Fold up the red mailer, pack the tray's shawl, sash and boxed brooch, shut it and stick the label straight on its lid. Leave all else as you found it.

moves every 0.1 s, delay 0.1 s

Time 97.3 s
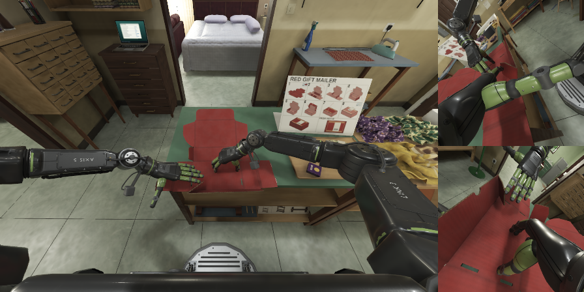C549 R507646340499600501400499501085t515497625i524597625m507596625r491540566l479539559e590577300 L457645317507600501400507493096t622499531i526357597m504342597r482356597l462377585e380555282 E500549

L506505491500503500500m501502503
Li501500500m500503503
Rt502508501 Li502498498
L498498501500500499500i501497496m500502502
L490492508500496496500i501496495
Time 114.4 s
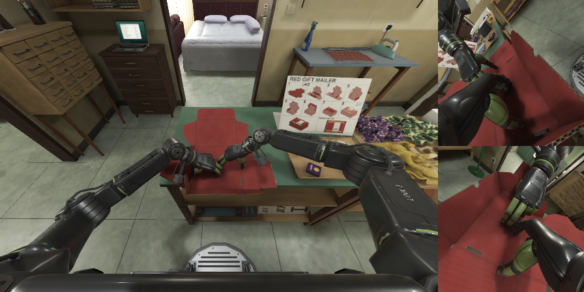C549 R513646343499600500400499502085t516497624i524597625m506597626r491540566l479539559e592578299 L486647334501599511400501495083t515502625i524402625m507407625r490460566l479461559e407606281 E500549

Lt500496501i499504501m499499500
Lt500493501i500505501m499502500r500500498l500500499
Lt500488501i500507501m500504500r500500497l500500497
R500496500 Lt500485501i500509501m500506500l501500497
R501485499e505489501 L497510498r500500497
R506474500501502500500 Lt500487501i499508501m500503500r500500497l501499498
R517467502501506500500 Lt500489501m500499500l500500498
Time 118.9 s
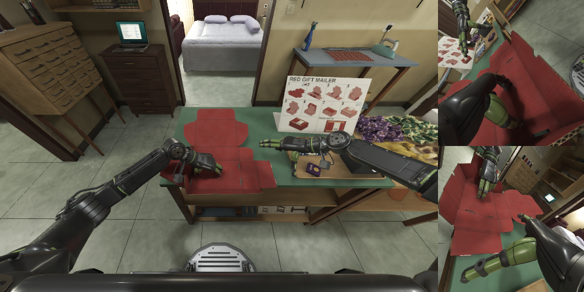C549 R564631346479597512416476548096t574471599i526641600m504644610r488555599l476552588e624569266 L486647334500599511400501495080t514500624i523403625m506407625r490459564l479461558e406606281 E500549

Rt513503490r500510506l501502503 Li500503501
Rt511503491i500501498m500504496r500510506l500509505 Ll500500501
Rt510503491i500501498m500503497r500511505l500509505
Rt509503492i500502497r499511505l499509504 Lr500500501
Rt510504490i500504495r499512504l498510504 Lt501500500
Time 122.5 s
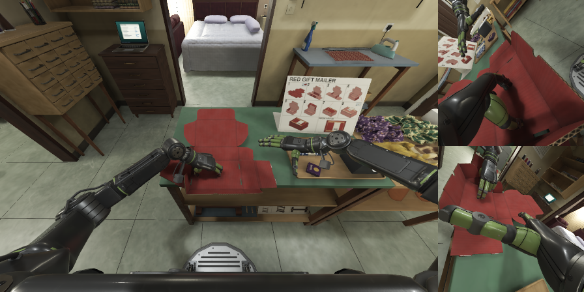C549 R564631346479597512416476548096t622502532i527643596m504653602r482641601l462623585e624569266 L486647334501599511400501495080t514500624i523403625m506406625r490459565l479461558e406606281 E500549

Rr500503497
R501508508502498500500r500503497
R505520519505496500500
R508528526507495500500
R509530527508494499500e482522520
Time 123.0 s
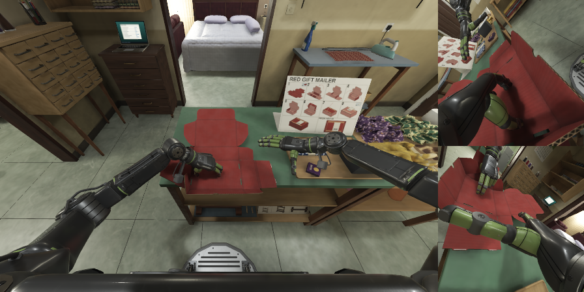C549 R566639353478596517414473542096t622502532i527643596m504653602r482645597l462623585e620575270 L486647334501599511400501495080t514500624i523403625m506406625r490459565l479461558e406606281 E500549

R508530527508494499500
R508528527507495499500
R505532519505497499500
R500536508
R492528499501500499500
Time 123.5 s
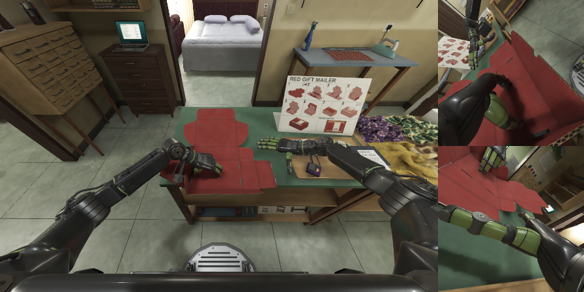C549 R569656364477594524410469532096t622502532i527643596m504653602r482645597l462623585e607588280 L486647333501599511400501495080t514500624i524403625m506406625r490459565l479461558e406606281 E500549

R484514496
R477503496
R471500496e501498501
R476492492498501499500
R487482487494503499500
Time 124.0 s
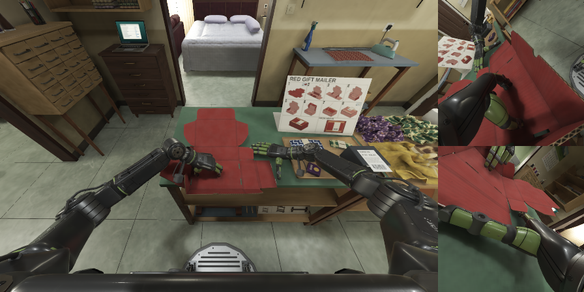C549 R558659362478595524410471533096t622502532i527643597m504653602r482645597l462623585e607588280 L486647333501599511400501495080t514500624i524403625m506406625r490459565l479461558e407606281 E500549

R494475483492505499500i500500501
R496474482492505499500i500499502
R491472482494503495500
R484471482496500490500i501500500
R481474487497498489500i501502497
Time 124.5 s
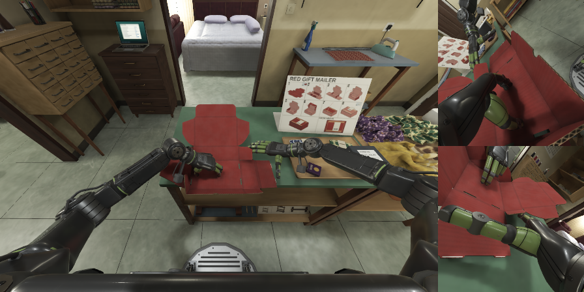C549 R554646352488598514411483541096t622502532i526641600m504653602r482645597l462623585e616574278 L486647334501599511400501495081t514501624i523404625m506406625r490459565l479461558e406606281 E500549

R482481493498498489500i502504494e498474513
R483485497499499490500e495478514
R484486498500499490500i503505493e493482514
R484488499499499490500e490484516
R484491501499498490500i501502498
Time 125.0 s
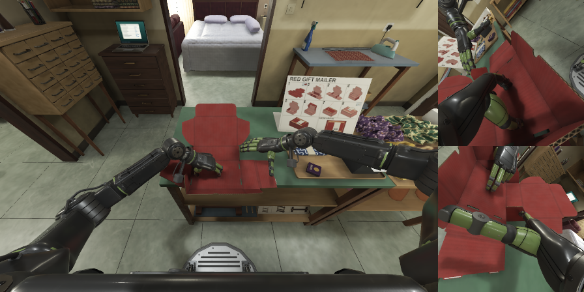C549 R546638350507599512408502540096t622502532i529646592m503652603r482645597l462623585e613562285 L486647334501599511400501495081t514501624i523404625m506406625r490459565l479461558e406606281 E500549

R484493502499498490500i499498503m502502498
R484493503499498490500i498497505m503503497
R480495505498498488500i498497504m503503496
R477499507497499487500
R478504508497499488500m501501499
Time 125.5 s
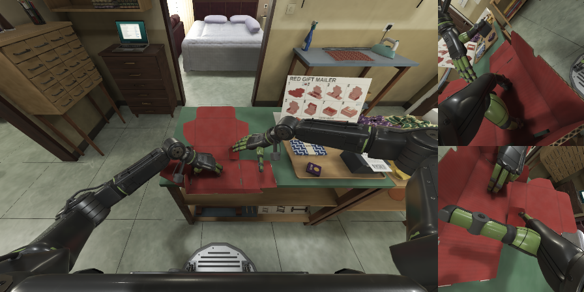C549 R538635353527596510410522537096t622502532i527644597m506655600r482645597l462623585e602558297 L486647334501599511400501495080t514500624i523403625m506406625r490459565l479461558e407606281 E500549

R484508509499499492500m499499501
R491506506500499496500m497497504
Rm495495505
Rm495496504
hold
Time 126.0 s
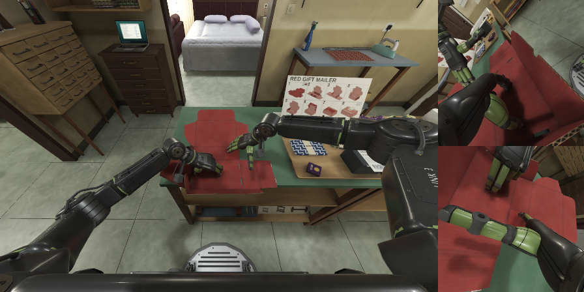C549 R534637355534594509411529535096t622502532i527643597m502651604r482645597l462623585e595558301 L486647333501599511400501495080t514500624i523403625m506406625r490459565l479461558e407606281 E500549

R503498494498502503500m499500500
R506494485496506507500m503503497
R508492480495508509500m507505495
R509492478495508510500m509505494
R509492478495508511500m508503495
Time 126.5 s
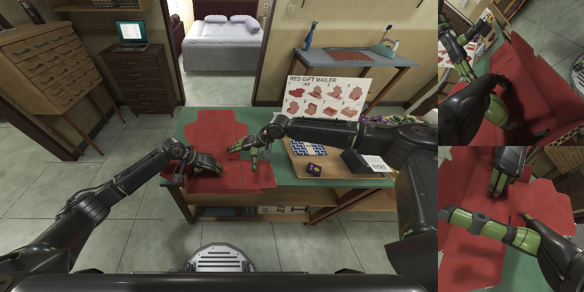C549 R537635347523597500412521543096t622502532i527643597m507656599r482645597l462623585e604558295 L486647333501599511400501495080t514500624i523403625m506406625r490459565l479461558e407606281 E500549

R509492479495508511500m500499501
R517493480498504511500m495498503e527499472
R529496480503497513500m494497504
R537497481506494514500
R538497482507493514500
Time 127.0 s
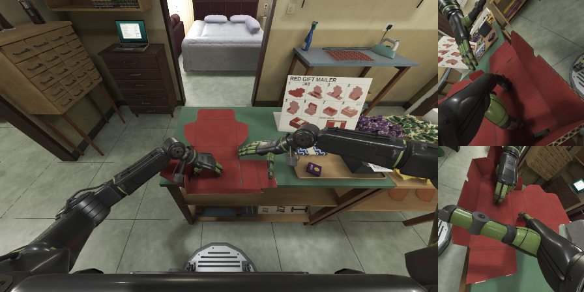C549 R548632337500600500410500544096t622502532i527643597m505653602r482645597l462623585e620560276 L486647334501599511400501495080t514500624i523403625m506406625r490459565l479461558e407606281 E500549

R527498475506494512500
R512500465504496509500
R503501458502497507500
R502502456502498506500
R502502457502498506500
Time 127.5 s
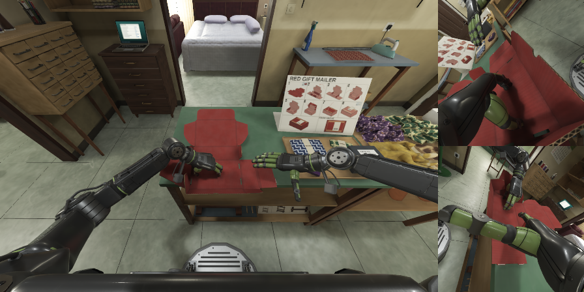C549 R555632318482598507409480536096t622502532i527643597m504653602r482645597l462623585e629561254 L486647334501599511400501495080t514500624i523403625m506406625r490459565l479461558e406606281 E500549

R502502456502498506500
R502502456502498506500
R502502457502497506500
R497512465502497505500
R490526476501496505500
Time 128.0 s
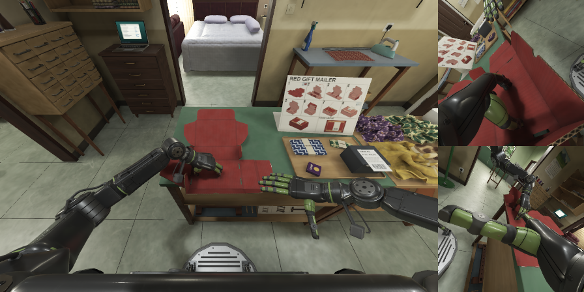C549 R556634296471595511410469532096t622502532i527643597m504653602r482645597l462623585e632555238 L486647334501599511400501495080t513500624i523403625m506406625r490459565l479461558e406606281 E500549

R487533484501496504500
R487533487501496503500
R488529487501496503500
R490523489501497503500
R492519491501498502500
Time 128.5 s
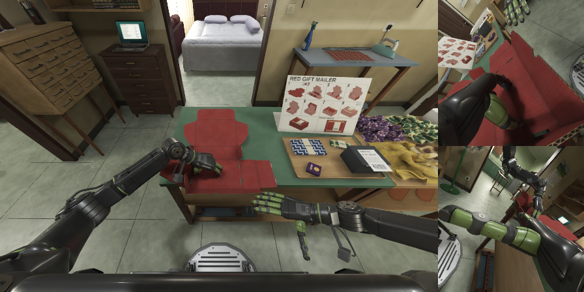C549 R549650288463592510411461525096t622502532i527643597m504653602r482645597l462623585e631564244 L486647334501599511400501495080t513500624i523403625m506406625r490459565l479461558e406606281 E500549

R492518491501498502500
R494523498501498502500
R496531509e491532502
R502523519500500499500e492526502
R511499523499501497500e498505500
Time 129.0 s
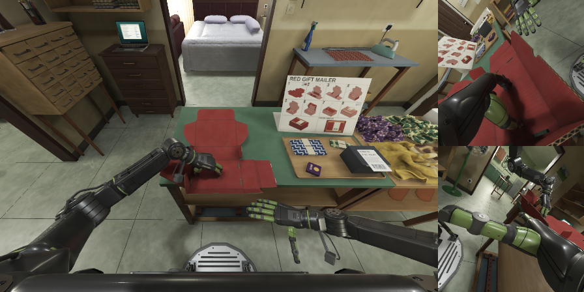C549 R547663290460591510412459523096t622502532i527643597m504653602r482645597l462623585e627578244 L486647334501599511400501495080t513500624i523403625m506406625r490459565l479461558e406606281 E500549

R516481526499501497500e503490500
R518475527499501496500e504485502
R512473529499500495500
R503469534499496493500l499500500
R492467533497494491500r499501499
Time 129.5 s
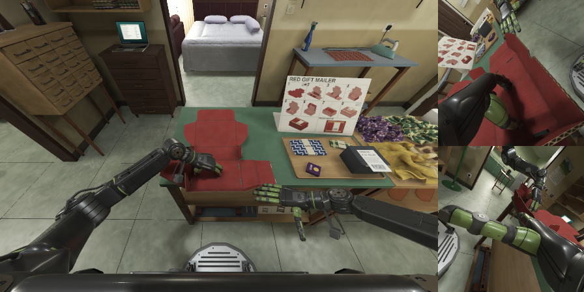C549 R555652305469595508408468522096t622502532i527643597m504653602r483643599l461623585e628573248 L486647334501599511400501495080t513500624i523403625m506406625r490459565l479461558e406606281 E500549

R482469528496493487500r498501499l500500501
R472477525497494486500r497501499l501500500
R463487527498495488500m500503497r499501499
R461497520499494491500m499505494r501500500l499503497
R466506506499490493500m499503497l499504496e480512534
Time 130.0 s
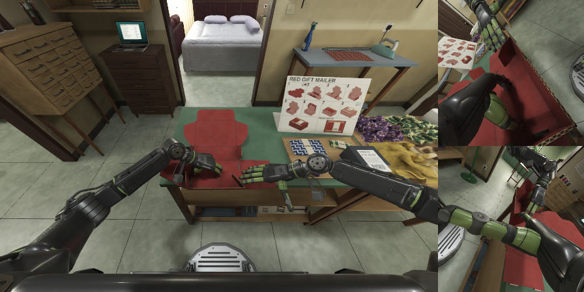C549 R541642318489599502401489511096t622502532i528645595m504654601r481645597l462622586e621577267 L486647334501599511400501495080t514500624i523403625m506406625r490459565l479461558e406606281 E500549

R476511495499489496500i499497504m500500501
R485512490500492498500i499496504l500499500
R492510490500496499500i500497504l500501499
R496504494
Ri502500500
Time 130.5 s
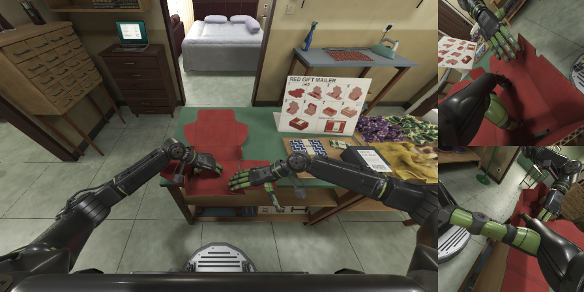C549 R534647315493600500400493499096t622502532i526641599m504654601r482644598l461625584e617580272 L486647334501599511400501495080t514500624i523403625m506406625r490459565l479461558e407606281 E500549

Ri503502497m500499500l500500499
R505495504500502502500i504504494
R514487511500505506500i503505493l500498502
R516485513501506506500i502504494
Ri499501500
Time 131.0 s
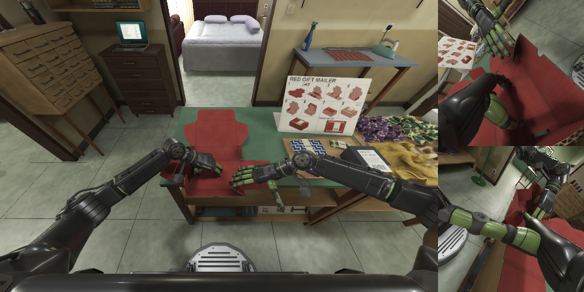C549 R538643318487599501401487505096t622502532i529646592m504653601r482644598l461624584e620578269 L486647334501599511400501495080t514500624i523403625m506406625r490459565l479461558e407606281 E500549

R501498502500501501500i498498503
Ri498496505
Ri498496505
R499499500i499499502
R505500497500501502500
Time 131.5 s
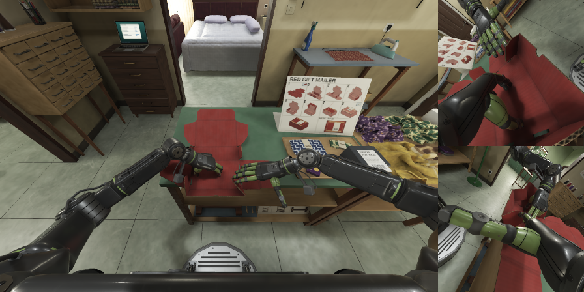C549 R539642319486599501401485506096t622502532i526643597m504653601r482644598l461623585e620578268 L486647334501599511400501495080t514500624i523403625m506406625r490459565l479461558e407606281 E500549

R516502491501503507500
R525505486501504510500i500500499
R528505484501505511500
R524507482501508509500i500500499
R517512477501513505500
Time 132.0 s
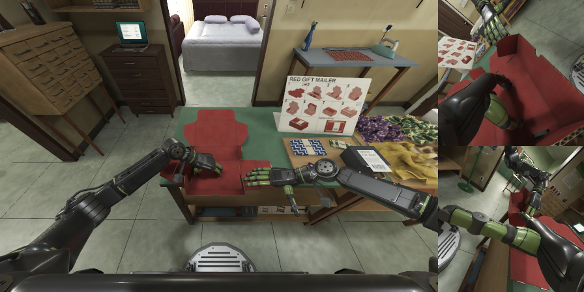C549 R550645312470595505406469514096t622502532i526643597m504653601r482645598l461623585e626575254 L486647334501599511400501495081t514501624i523404625m506406625r490459565l479461558e406606281 E500549

R511514472501517502500
R509515470501519501500
R508512475500515501500
R505508484500509500500
R503505491500506500500
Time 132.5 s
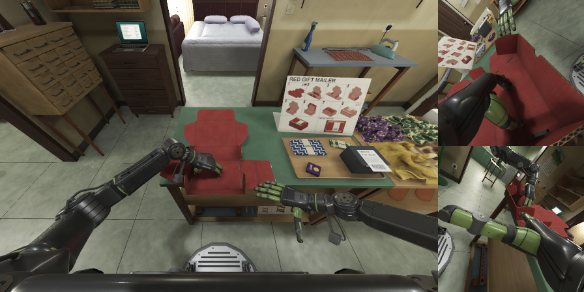C549 R555651299469594514414466539096t622502532i526643596m504653601r482645598l461623585e630568241 L486647334501599511400501495080t513500624i523403625m506406625r490459565l479461558e406606281 E500549

R502504493500505500500
R502504493500505500500
R501504493500504500500
R500503493500504500500
R501505493500505500500
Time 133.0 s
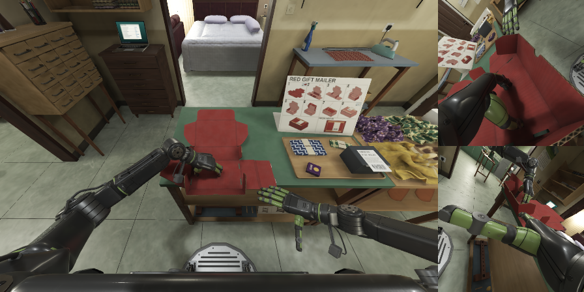C549 R556654295470594517418466547096t622502532i526643596m504653601r482645598l461623585e631568237 L486647334501599511400501495080t513500624i523403625m506406625r490459565l479461558e406606281 E500549

R500515493500506500500
R497525494500507500500e492530479
R495530496500507500500e488537479
R495528499500507500500e487534482
R494517515500506500500e490525499
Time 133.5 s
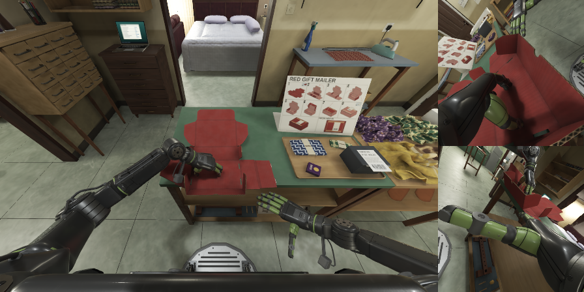C549 R556666293472594521425465556096t622502532i526643596m504653601r482645598l461623585e626582228 L486647334501599511400501495080t513500624i523403625m506406625r490459565l479461558e406606281 E500549

R494503529500505500500e495514515
R495487525501502501500e500502512
R497477513502500503500e503494501
R500478515503495504500r499501499e502496502
R503486526503489504500m499501500r498502498
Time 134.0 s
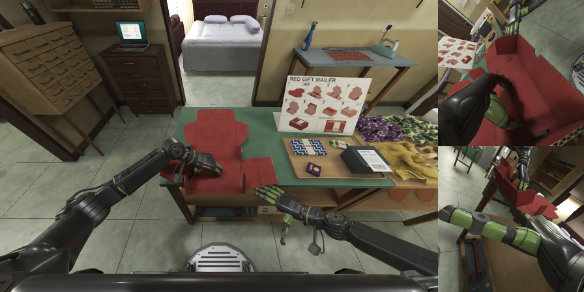C549 R554661303469592523427462556096t622502532i526643596m506650605r483644598l461623585e626584232 L486647334501599511400501495080t513500624i522403625m506406625r490459565l479461558e406606281 E500549

R504490534503486504500m497502499
R503488532502487504500m494504496
R499479519501487501500m494507491r501499501
R495468507499488498500i498501500m496509489
R493463500498489497500i496500502m501508490
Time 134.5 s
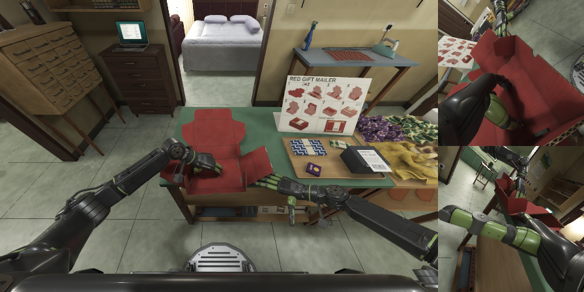C549 R555652314463591516416459536096t622502532i528644596m499651604r482645597l461623585e625585241 L486647334500599511400501494081t514501624i522404625m506406625r490459565l479461558e406606281 E500549

R492463498498490497500i495499502m507507491
R490471499499492498500i499499501m512504494
R487477502500494499500i502503496m512504493
R486480503500494500500m511504493
R484481503500495500500i502504495m504504494
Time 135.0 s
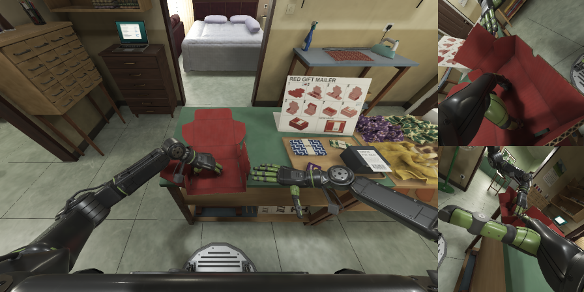C549 R550637314464593510410463524096t622502532i526643598m513657598r483645597l461623585e627579246 L486647334500599511400501494081t514501624i522403625m506406625r490459565l479461558e406606281 E500549

R474487503500495499500i501503496m494505494
R465494503499496497500m488504494e491511522
R468505502498497494500i500501499m488503495e490512523
R480513501499499492500m488502496
R492503499m489502496
